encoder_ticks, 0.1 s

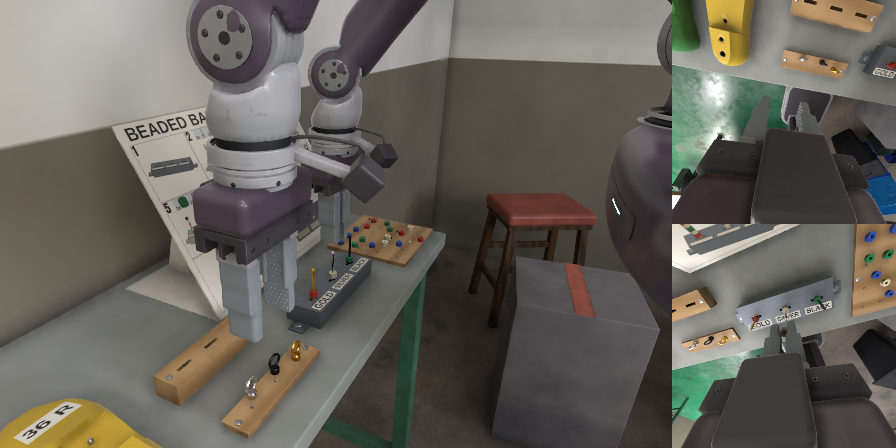R joints -24 41 30 70 0 39 31, 485 1 112, 0 0 -100, -12 -99 0, 10. L joints 13 20 31 100 0 28 -13, 416 269 159, 1 0 -100, 0 -100 0, 40. Torso joints 759. Base. Camera 206 540 389, 42 -82 -40, -89 -46 1
1774,2511,2384,2849,2045,2495,2403,10,2192,2279,2396,3191,2047,2365,1905,40,759,0,0,2048

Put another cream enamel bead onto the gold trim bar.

1730,2561,2357,2796,2047,2522,2403,0,2193,2280,2396,3191,2048,2365,1904,40,759,0,0,2048
